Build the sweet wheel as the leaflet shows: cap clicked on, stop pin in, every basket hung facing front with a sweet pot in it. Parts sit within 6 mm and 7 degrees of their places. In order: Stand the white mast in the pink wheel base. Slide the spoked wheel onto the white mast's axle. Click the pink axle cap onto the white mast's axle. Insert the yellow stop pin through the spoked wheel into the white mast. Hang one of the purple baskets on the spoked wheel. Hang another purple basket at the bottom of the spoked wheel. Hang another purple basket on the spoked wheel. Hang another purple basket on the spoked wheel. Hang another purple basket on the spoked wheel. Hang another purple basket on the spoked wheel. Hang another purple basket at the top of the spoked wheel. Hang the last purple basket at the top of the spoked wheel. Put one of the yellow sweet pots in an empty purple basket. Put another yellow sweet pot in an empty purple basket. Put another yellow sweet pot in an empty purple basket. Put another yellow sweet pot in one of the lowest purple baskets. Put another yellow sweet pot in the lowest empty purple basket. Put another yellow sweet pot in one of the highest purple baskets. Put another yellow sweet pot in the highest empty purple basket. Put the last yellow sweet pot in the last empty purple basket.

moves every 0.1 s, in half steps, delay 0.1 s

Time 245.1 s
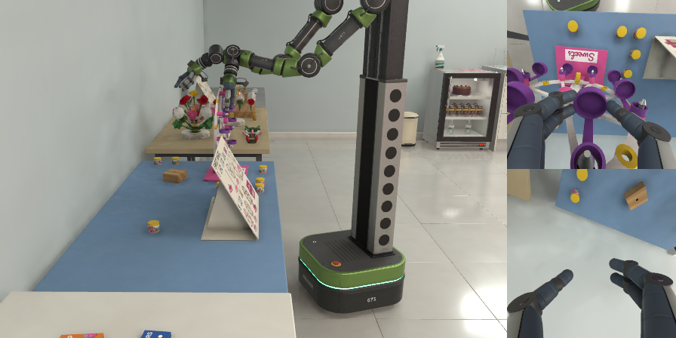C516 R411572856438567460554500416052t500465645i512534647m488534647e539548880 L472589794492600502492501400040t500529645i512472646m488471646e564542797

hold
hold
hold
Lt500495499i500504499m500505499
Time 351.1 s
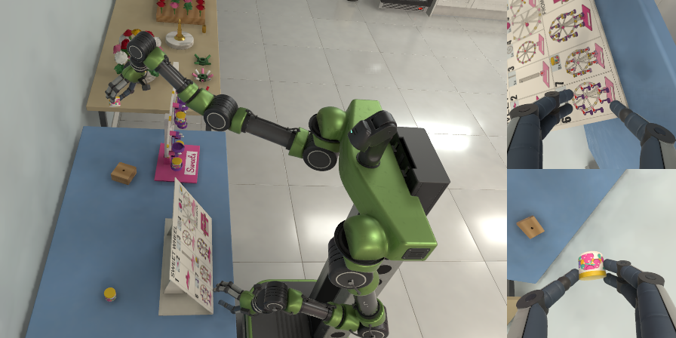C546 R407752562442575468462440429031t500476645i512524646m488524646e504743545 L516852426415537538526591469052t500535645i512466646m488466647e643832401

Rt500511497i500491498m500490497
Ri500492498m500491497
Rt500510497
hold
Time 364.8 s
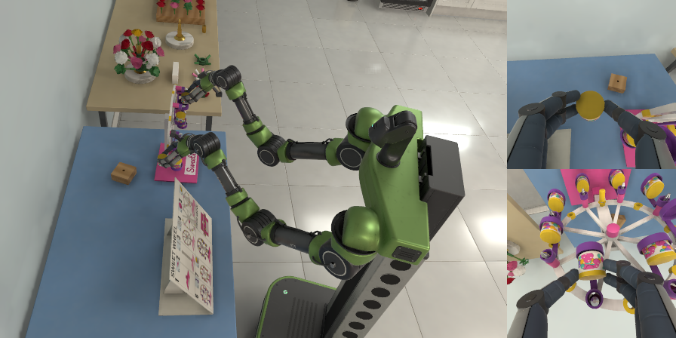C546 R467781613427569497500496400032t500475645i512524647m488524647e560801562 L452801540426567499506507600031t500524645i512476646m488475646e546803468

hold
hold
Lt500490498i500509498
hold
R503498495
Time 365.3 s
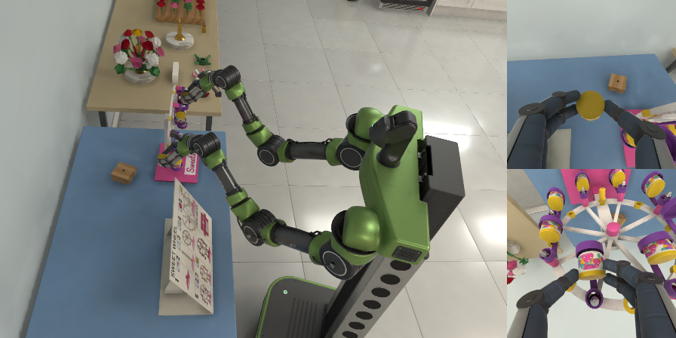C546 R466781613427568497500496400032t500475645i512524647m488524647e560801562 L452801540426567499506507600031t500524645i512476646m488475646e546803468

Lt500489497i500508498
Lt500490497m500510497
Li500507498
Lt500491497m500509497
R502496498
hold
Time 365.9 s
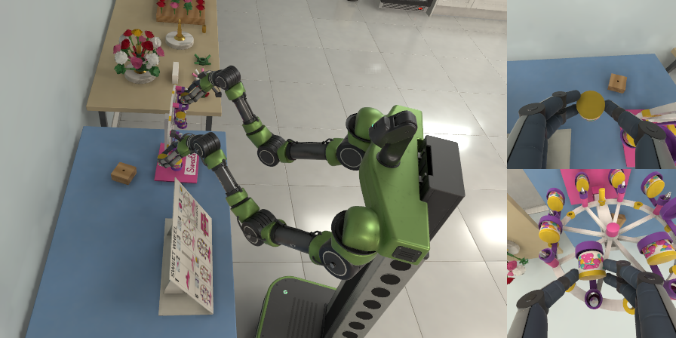C546 R467781613427568497500496400032t500475645i512524647m488524647e560801562 L452801540426567499506507600032t500525645i512476646m488476646e546803468

Lt500490497m500510497
R498496498500498498500 Lt500489497i500508498
R492498501500496498500
R490502500
R490508500
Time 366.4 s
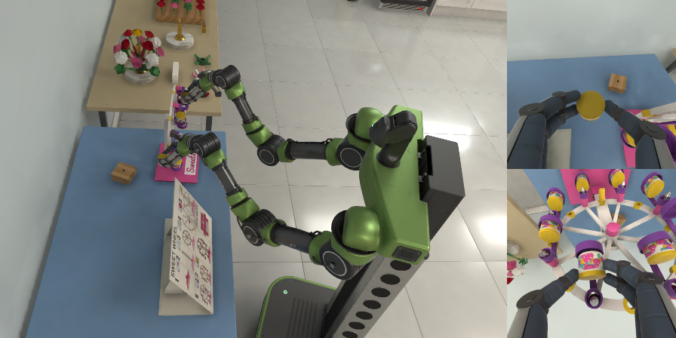C546 R466780613428569497500496400032t500475645i512524647m488524647e560800563 L452801540426567499506507600031t500524645i512476646m488476646e546803468

R494512499500498500500
R498514498
R500514498
R502512498
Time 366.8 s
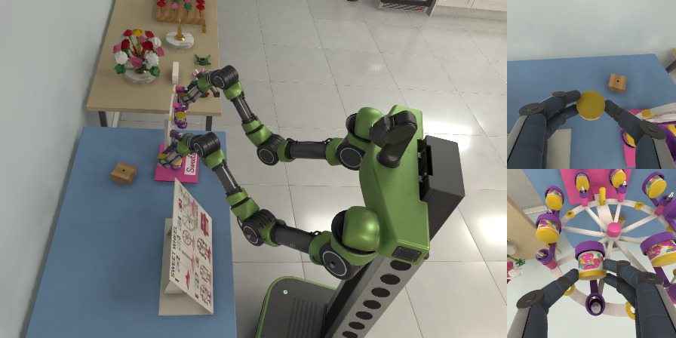C546 R465782613428569496502496400032t500475645i512524647m488524647e560800563 L452801540426567499506507600031t500524645i512476646m488476646e546803468

R502508498
hold
hold
hold
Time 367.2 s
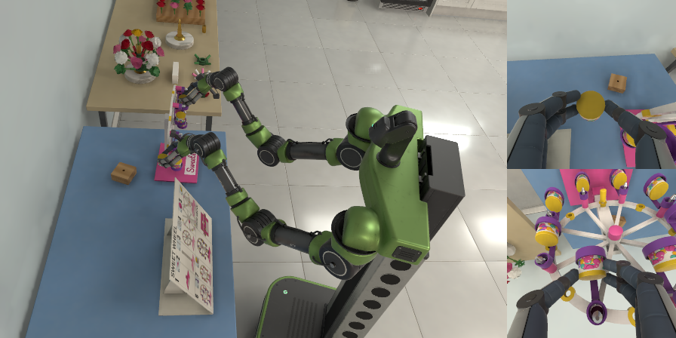C546 R465784613428569495502496400032t500475645i512524647m488524647e560801562 L452801540426567499506507600031t500524645i512476646m488476646e546803468

hold
Rt500506498i500495498m500494498
Rt500502500i500498500m500498500
Rt500499500i500501500m500501500
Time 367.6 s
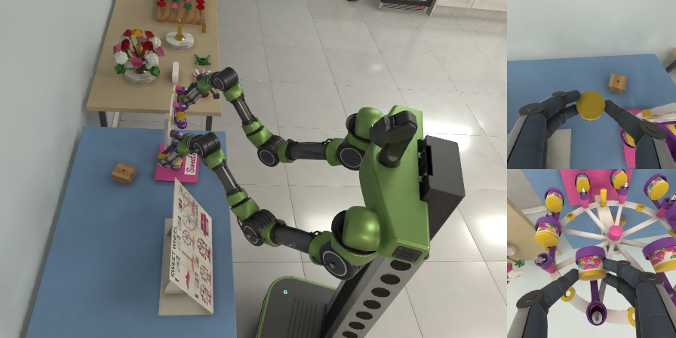C546 R465784613428569495502496400032t500475645i512524646m488524646e560801562 L452801540426567499506507600031t500524645i512476646m488476646e546803468

Rt500498500i500502500m500502500
Rt500497500i500503500m500503500
Rt500496500i500504500m500504500
Rt500494500i500507500m500507500
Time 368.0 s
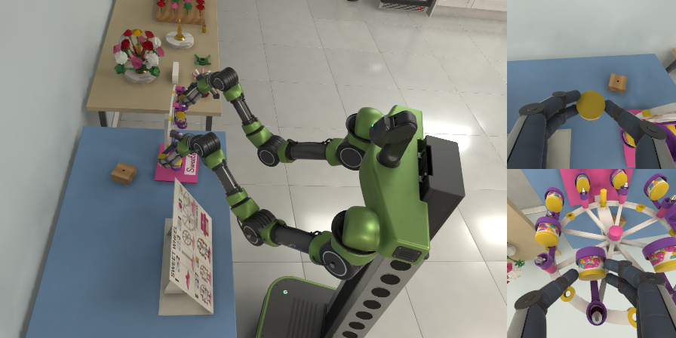C546 R465784613428569495502496400038t500472645i512527647m488527647e560801562 L452801540426567499506507600031t500524645i512476646m488476646e546803468

hold
Rt500496500
hold
L504498497
R514496498 L514496498500502500500
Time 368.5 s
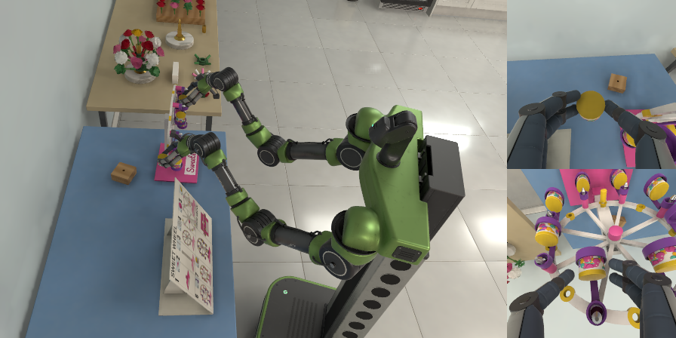C546 R465784613428569495502496400050t500466645i512533647m488533647e560801562 L452801540426567499506507600031t500524645i512476646m488476646e546803468

R528494498 L529496501500506498500
R549490500 L555494513499512496500
R565486500 L580490530499518496500
R575490498504502501500 L600488555501522496500
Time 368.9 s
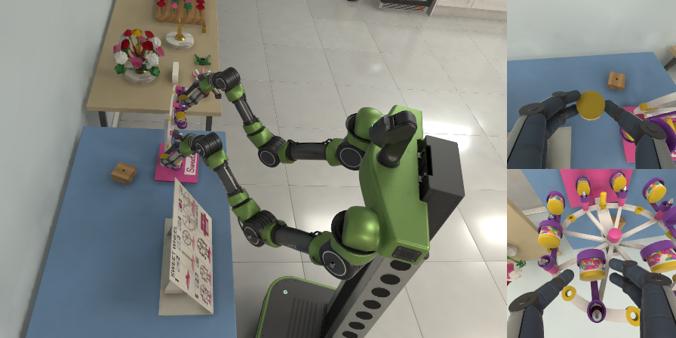C546 R468784614428569496502496400050t500466645i512533647m488533647e562802563 L456800540426567501508507599031t500524645i512476646m488476646e547804467

R575498490506504501500 L608490578503526495500
R572522470 L594494594504524497500
R568548444502500498500 L572498596504520499500
R563578415497494492500 L537500581501512504500
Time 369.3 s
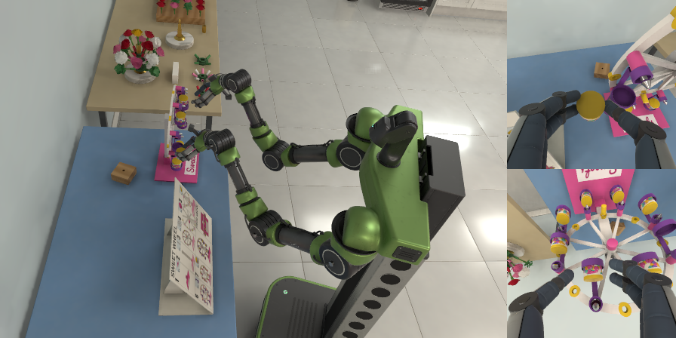C546 R479784613427568498500498400050t500466645i512533647m488533647e567808562 L471799551428569511520506598031t500524645i512476646m488476646e553806471

R560596395492488489500 L508502560499508504500
R558608381488484486500 L478502538499504504500
R555614376485482482500 L457500525
R555616374483482481500 L450500516
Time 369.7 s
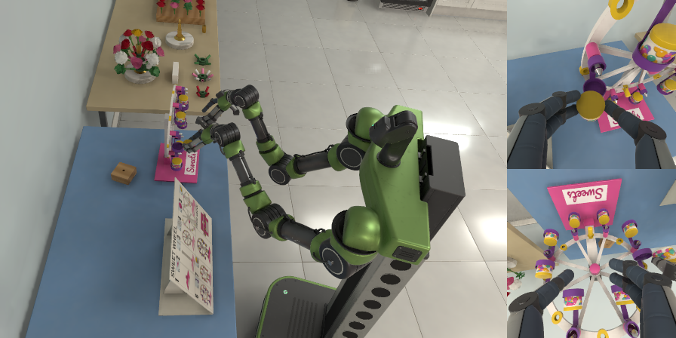C546 R488797599430571494504495400050t500466645i512533647m488533647e575820553 L474800562428568514526507596031t500524645i512476646m488476646e554802475

R553616374481482481500 L455496511
R555616374481480481500 L470498505
R555616374481480481500
R556616373480480479500
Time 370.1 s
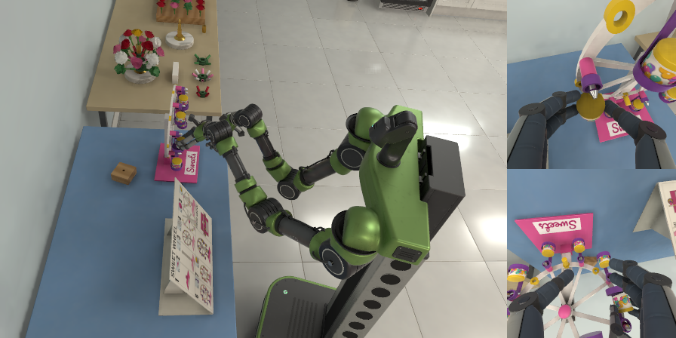C546 R496815580439577481512485402050t500466645i512533647m488533647e586830542 L467800565428568514526507596031t500524645i512476646m488476646e550797477

R556614373480480479500 L500496498
R556614371478480479500
R558612373478480479500
R556604382481482481500
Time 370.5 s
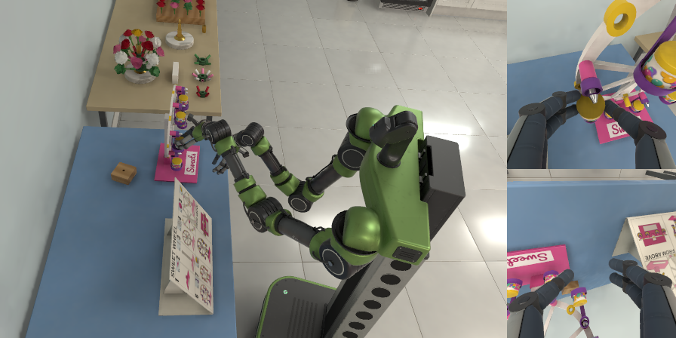C546 R504833560450580467520474406050t500466645i512533647m488533647e598837533 L466800565428567515526507596031t500524645i512476646m488476646e550796477

R552592394483484482500
R541570416488488486500
R529550441490492489500
R517528465
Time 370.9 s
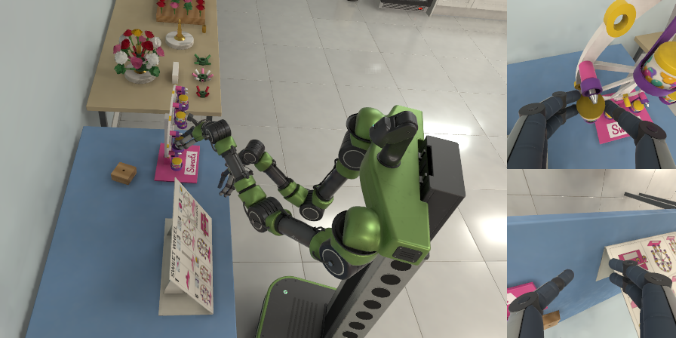C546 R513848543461580455525463411050t500466645i512533647m488533647e609840526 L466800565428567515526507596031t500524645i512476646m488476646e550796477

R509514482
hold
hold
hold
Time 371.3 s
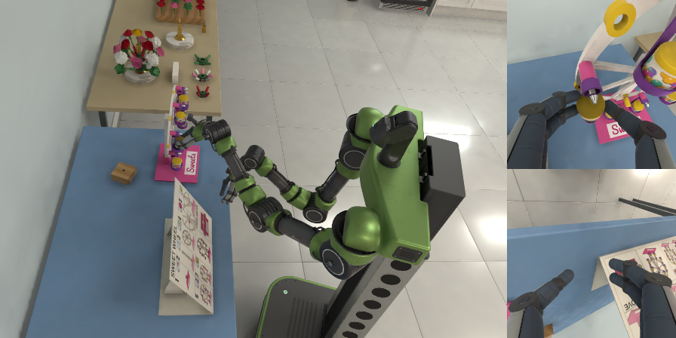C546 R515852539464580453526460412050t500466645i512533647m488533647e611841525 L466800565428567515526507596031t500524645i512476646m488476646e550796477

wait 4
L502496498
hold
hold
L498498500498496502500
L494500501499492504500
L490504502497490505500
L490510502
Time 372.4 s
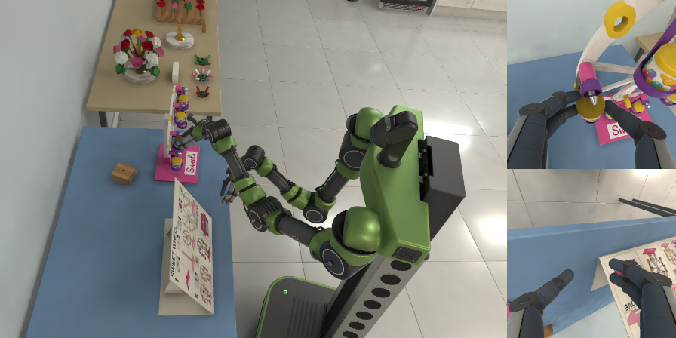C546 R515852539464580453526460412050t500466645i512533647m488533647e611841525 L465800565427567513524508597031t500524645i512476646m488476646e550795478

L494514499
L498514498500498500500
L500514498
L502512498
